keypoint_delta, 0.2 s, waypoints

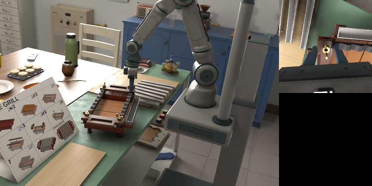R 7 671 1482, 0 100 -1, 4 -1 -100, 44. Base. Camera 802, 3 43 90, 100 -7 0

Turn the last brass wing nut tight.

R482488514499500500501500500 B500500500
